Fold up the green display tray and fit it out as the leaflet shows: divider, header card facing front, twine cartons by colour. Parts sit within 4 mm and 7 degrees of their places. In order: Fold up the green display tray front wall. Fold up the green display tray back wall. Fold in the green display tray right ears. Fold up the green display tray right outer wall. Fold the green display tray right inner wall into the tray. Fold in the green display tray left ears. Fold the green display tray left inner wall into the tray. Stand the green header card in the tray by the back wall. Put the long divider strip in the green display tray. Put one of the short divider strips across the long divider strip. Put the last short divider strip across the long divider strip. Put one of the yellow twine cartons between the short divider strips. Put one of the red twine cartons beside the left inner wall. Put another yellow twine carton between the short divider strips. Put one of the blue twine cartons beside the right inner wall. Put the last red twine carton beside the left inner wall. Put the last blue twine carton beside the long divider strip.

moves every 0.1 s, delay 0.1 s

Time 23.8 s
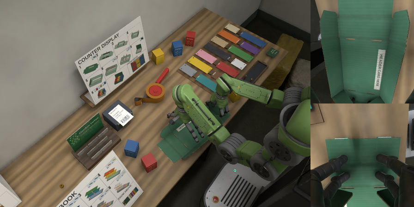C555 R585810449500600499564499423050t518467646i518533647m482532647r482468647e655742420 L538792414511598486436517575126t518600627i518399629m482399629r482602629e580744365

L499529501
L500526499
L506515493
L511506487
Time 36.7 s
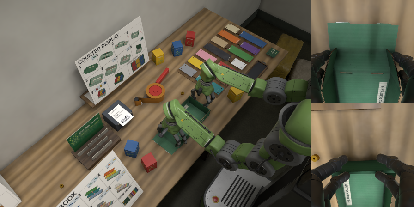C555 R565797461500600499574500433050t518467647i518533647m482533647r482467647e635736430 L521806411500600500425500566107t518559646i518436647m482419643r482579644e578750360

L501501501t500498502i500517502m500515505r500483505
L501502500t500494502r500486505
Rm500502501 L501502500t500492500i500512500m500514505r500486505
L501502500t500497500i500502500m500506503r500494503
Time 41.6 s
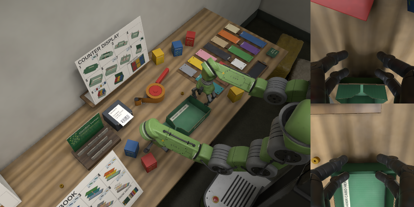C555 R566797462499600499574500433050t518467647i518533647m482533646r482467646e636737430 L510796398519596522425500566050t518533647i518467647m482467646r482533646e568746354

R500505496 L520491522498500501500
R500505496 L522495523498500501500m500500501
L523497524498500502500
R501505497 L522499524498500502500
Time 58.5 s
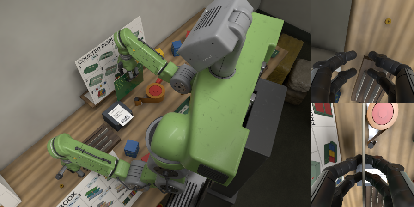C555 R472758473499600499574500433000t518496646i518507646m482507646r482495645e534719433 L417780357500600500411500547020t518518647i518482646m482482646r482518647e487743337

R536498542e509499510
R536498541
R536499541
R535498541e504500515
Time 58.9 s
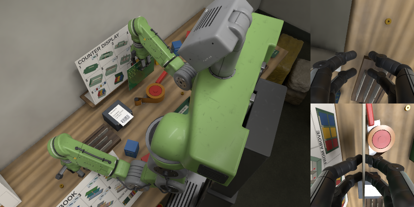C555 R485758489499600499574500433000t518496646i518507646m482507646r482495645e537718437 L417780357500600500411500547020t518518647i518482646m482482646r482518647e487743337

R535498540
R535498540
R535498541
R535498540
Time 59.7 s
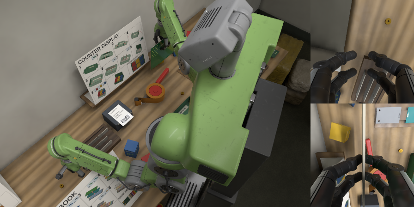C555 R515757525500600498574499433000t518496646i518507646m482507646r482495645e542714457 L417780357500600500411500546020t518518647i518482646m482482646r482518647e487743337

R508498508
hold
hold
R500499498501500500500
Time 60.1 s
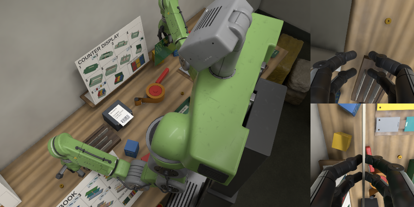C555 R517757528500600499574499433000t518496646i518507646m482507646r482495646e542714458 L417780357500600500411500547020t518518647i518482646m482482646r482518647e487743337

hold
L501499499
L501499498
hold
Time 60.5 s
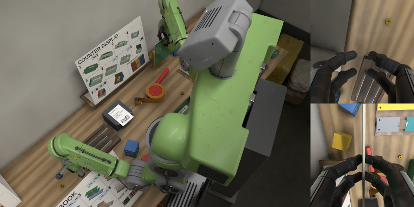C555 R517757528500600499574500433000t518496646i518507646m482507646r482495646e542714458 L417780357500600500411500546020t518518647i518482646m482482646r482518647e487743337

L500500498
hold
hold
B498498496
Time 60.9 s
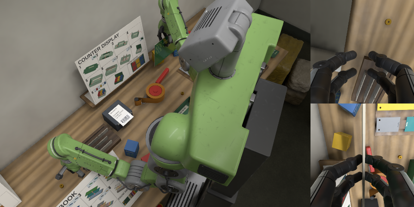C555 R517757528500600499574500433000t518496646i518507646m482507646r482495646e542714458 L417780357500600500411500547020t518518647i518482646m482482646r482518647e487743337

B491493483
B480486465
B471480449
B466476439
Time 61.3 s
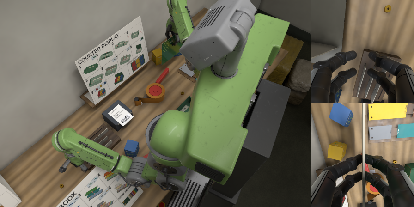C555 R533756530501600500569499428000t518496646i518507646m482507646r482495646e552714459 L421781366501600500415500552020t518518647i518482646m482482646r482518647e491743341

B464475436
B466477440
B472481451
B482488467
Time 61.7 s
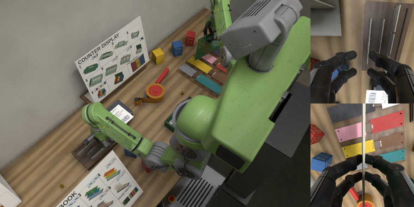C555 R584757534499600499555500417000t518496646i518507646m482507646r482495646e586714460 L444779393499600500426500567020t518518647i518482646m482482646r482518647e505743355

B492494484
B495495486
B491488474
R502501501 B484480456
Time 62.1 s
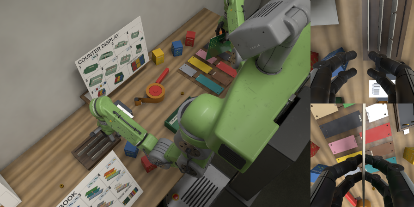C555 R596756532500600500550500413000t518496646i518507646m482507646r482495646e599714458 L449781400500600500430500571020t518518647i518482646m482482646r482518647e510743360

B479473444
B476470438
B477471441
B481477451
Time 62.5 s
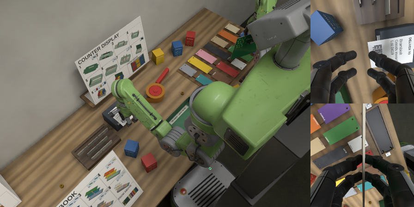C555 R640757530499600500535500406000t518496646i518507646m482507646r482495646e625714457 L472780424500600500442500582020t518518647i518482646m482482646r482518647e523743372

B488486468
B495495486
hold
hold
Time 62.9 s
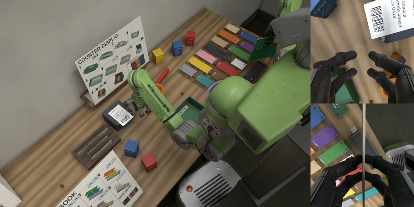C555 R658756525499600500528500404000t518496646i518507646m482507646r482495646e642714453 L483780432500600500449500586020t518518647i518482646m482482646r482518647e532743379

hold
hold
hold
hold
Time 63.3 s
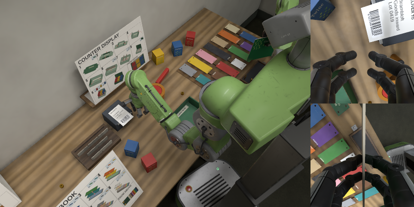C555 R657757526500600500528500404000t518496646i518507646m482507646r482495646e642714453 L482780433500600500449500586020t518518647i518482646m482482646r482518647e532743379

hold
hold
hold
R496499498 L498500498500498500500t500499500r500499500
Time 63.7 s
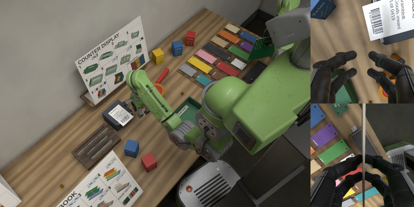C555 R657757526500600500528500404000t518496646i518507646m482507646r482495646e642714453 L482780433500600500449500586020t518518647i518482646m482482646r482518647e532743379

R481500491i500469480r500527484 L492500494500486500500t500498499i500502499m500502499r500497499
R462501484 L484501490500474500500t500492497i500510496m500511496r500489496
R451502479 L479502487500468500500t500498500i500501500m500501500r500498500
R449501479 L477502487501467500500t500494498i500509497m500509497r500491497
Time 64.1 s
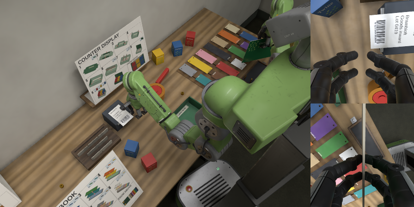C555 R647757522500600500528500404000t518496646i518507646m482506646r482495646e639715449 L478781430500600500429500571011t518514645i518487644m482487645r482512645e530742379

R448502480 L477502487501466501500t500502501i500497502m500497502r500504502
R449502480 L478502488500466501500t500497499i500503499m500504499r500496499
R450502480 L479502488500467500500t500503501i500496502m500496502r500505502
R451502481 L479502488500467500500t500502501
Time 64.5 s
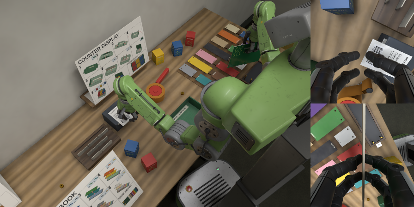C555 R625758514500600500528500404000t518496646i518507646m482506646r482495646e632719441 L468782425500600500404500528008t518512645i518488645m482489645r482511645e527741379

R451503481 L479502488500467501500i500497502
R451502480 L479501488500467501500m500498501
R450502480 L479502487500467500500
R450502481 L479502487500467500500
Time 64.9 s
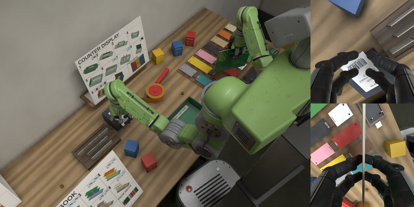C555 R604759506500600500528500404000t518496646i518507646m482506646r482495646e627721436 L459783420500600500402500480014t518515646i518485647m482486646r482515646e522739378

R450502481 L479502488500467501500
R451502480 L479501489500467501500
R451501480e485499500 L479501488500467500500
R451500480e484495501 L479501488500467500500e491494500
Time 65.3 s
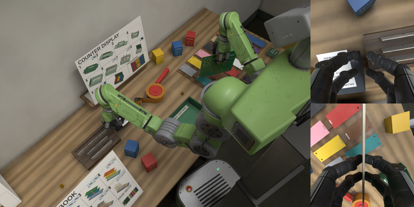C555 R583760498501600500528500404000t518496646i518507646m482506646r482495646e621723435 L450785415500600500423500436014t518515646i518485647m482485647r482515646e517736378

R452500480e482495502 L479502488500467501500
R452501480 L479503488500466501500
R452499480 L479501488500466501500
R455499481 L480501488500467500500
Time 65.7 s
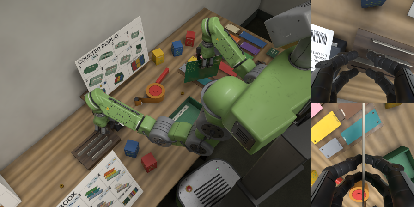C555 R562761489501600500528500404000t518496646i518507646m482506646r482495646e613721435 L440786410500600500463500407014t518515646i518485647m482485647r482515646e511733378

R472499488 L480501488500467500500
R491499495 L480501488500467501500
R501499499500500501500e501494499 L480501489500467501500e492496500
Re501494500 L481501488500467501500
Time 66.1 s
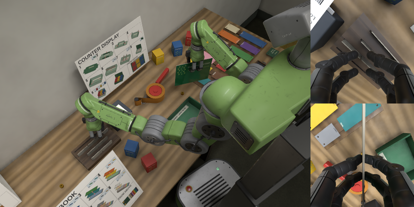C555 R551761485500600500528500404000t518496646i518507646m482506646r482495646e607721436 L431787406500600500511500401014t518515646i518485647m482485647r482515646e504729378

L481503489500467500500
L482507490500467500500
L488514493500467501500
L495518496500469501500
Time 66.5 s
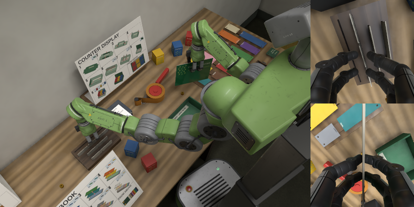C555 R552761485500600500528500404000t518496646i518507646m482506646r482495646e607720436 L423790401501600500556500417014t518515646i518485647m482485647r482515646e496725377

L500512498500480501500
hold
Le498493501
hold
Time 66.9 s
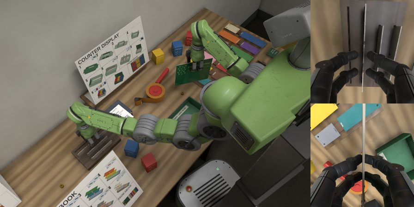C555 R552761485500600500528500404000t518496646i518507646m482506646r482495646e607720436 L422794401500600500574500433014t518515646i518485647m482485647r482515646e495725377

hold
L501500500
hold
hold
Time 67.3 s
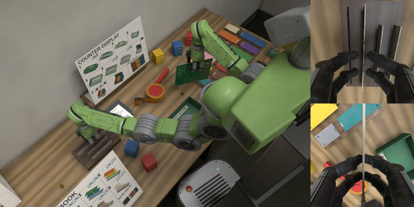C555 R552761485500600500528500404000t518496646i518507646m482506646r482495646e607720436 L422794401500600500574500433014t518515646i518485647m482485647r482515646e495724377

hold
R502498499
hold
hold
R501500500
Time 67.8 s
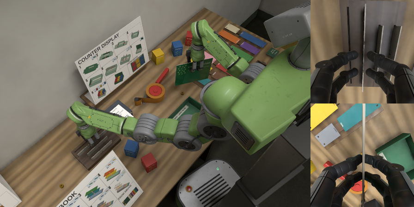C555 R552760485500600500528500404000t518496646i518507646m482506646r482495646e607720436 L422794401500600500574500433014t518515646i518485647m482485647r482515646e495724377

L502500500
L504503501
L505509501
L504515501
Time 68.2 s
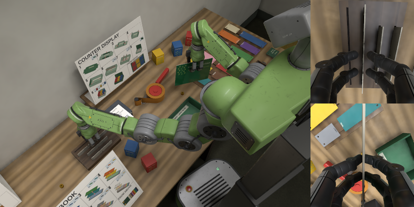C555 R552761485500600500528500404000t518496646i518507646m482506646r482495646e607720436 L422796401500600500574500433014t518515646i518485647m482485647r482515646e496725377

Ri500469479m500471482 L502515500
L502508499
hold
Lt500498500i500503500m500503500r500498500
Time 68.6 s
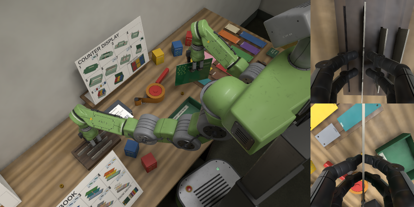C555 R552761485500600500528500404000t518496646i518507645m482506646r482495646e607720436 L423801401500600500574500433014t518515646i518485647m482485647r482514646e495726377

Lt500496500i500505500m500505500r500496500
Lt500496500i500505500
Lt500496500i500505500m500505500r500496500
Lt500496500i500505500m500505500r500496500
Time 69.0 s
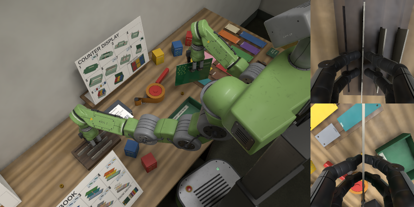C555 R552761485500600500528500404000t518496646i518507645m482506646r482495646e607720436 L423801401500600500574500433006t518511646i518489647m482489647r482511646e496726377

Lt500496500i500505500m500505500r500496500
Lt500496500i500505500m500505500r500496500
Lt499500500i500502499m500501499r500499500
Lt500492496i500513493m500513493r500488494
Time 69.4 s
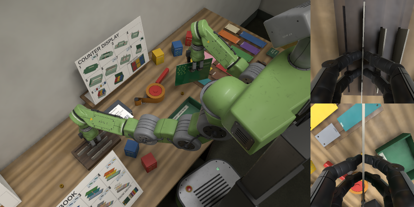C555 R552761485500600500528500404000t518496646i518507645m482506646r482495646e607720436 L423801401500600500574500433000t518508647i518493648m482493647r482508647e496726377

Lt500484491i500524486m500524486r500477487
L501497499t500478487i500531480m500531480r500469480
L501486499t500479488m500529482r500471482
L502473500i500529481
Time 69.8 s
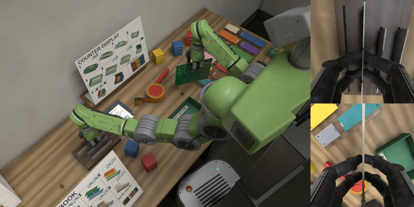C555 R552761485500600500528500404000t518496646i518507645m482506646r482495646e607720436 L423800401500600500574500433000t518507646i518495646m482495646r482507646e496726377

L504460502500501500500
L509454504500504500500
L522463513500505499500
L536478522499505499500
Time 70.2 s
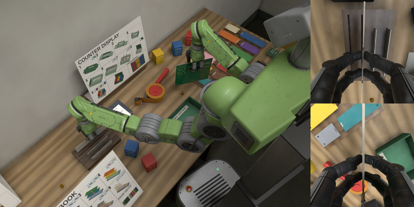C555 R552761485500600500528500404000t518496646i518507645m482506646r482495646e607720436 L425784402499600500572501430000t518507646i518495646m482495646r482507646e498724377

L544490527499505499500
L546496528500505499500
L546498528500505499500
L547499527500505499500
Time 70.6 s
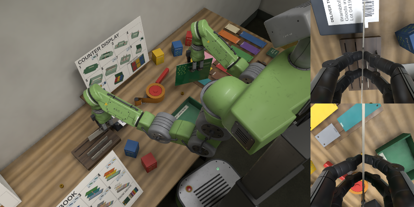C555 R552761485500600500528500404000t518496646i518507645m482506646r482495646e607720436 L442780413499600500566500425000t518507646i518495646m482495646r482507646e510726379

L548499525500504499500
L550500523500504499500
L551501520500505499500
L552501516500505499500
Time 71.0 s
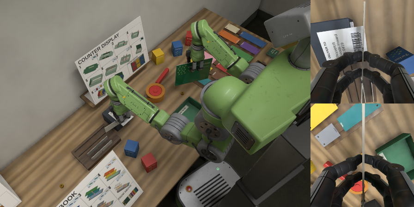C555 R552761485500600500528500404000t518496646i518507645m482506646r482495646e607720436 L462780424499600500562500421000t518507646i518495646m482495646r482507646e523728379

L553501513500505499500
L554502511500505499500
L554503509500505499500
L554502508500504499500
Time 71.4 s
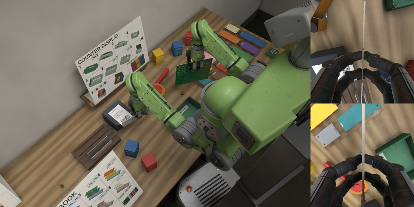C555 R552761485500600500528500404000t518496646i518507645m482506646r482495646e607720436 L484781429499600499556500417000t518507646i518495646m482495646r482507646e535729375

L554502507
L554501507
L554501506
L554500506
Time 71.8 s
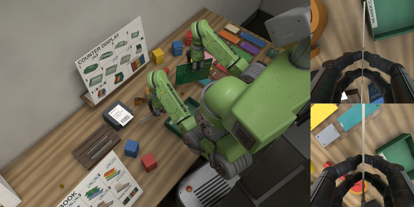C555 R552761485500600500528500404000t518496646i518507645m482506646r482495646e607720436 L506781432499600499554500416000t518507646i518495646m482495646r482507646e545729368

L554499505e510499488
L554499505
L554499505
L552501504
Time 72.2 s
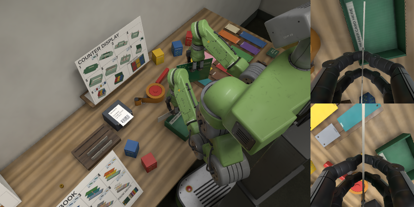C555 R552760485500600500528500404000t518496646i518507645m482506646r482495646e607720436 L531781435499600499554500416000t518507646i518495646m482495646r482507646e550728361

Re500499500 L545512503e502506496
L534521503
L520517501
hold
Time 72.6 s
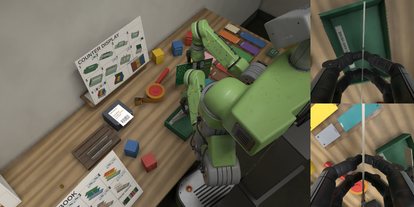C555 R552761485500600500528500404000t518496646i518507645m482506646r482495646e607720436 L544786437499600499554500416000t518507646i518495646m482495646r482507646e550730360

hold
hold
hold
hold
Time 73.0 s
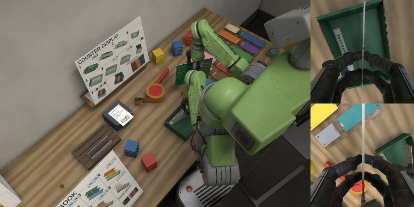C555 R552761485500600500528500404000t518496646i518507645m482506646r482495646e607719436 L545787436500600499554500416000t518507646i518495646m482495646r482507646e551730360

R501499498 L501500500
L502500500
hold
hold
hold
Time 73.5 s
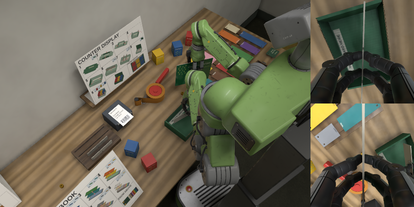C555 R552760485500600500528500404000t518496646i518507645m482506646r482495646e607719436 L545787437500600499554500416000t518507646i518495646m482495646r482507646e550730360

L499505499502501500500
L498512499503501501500
L499519499i499529482r499471482
L500522500501499501500
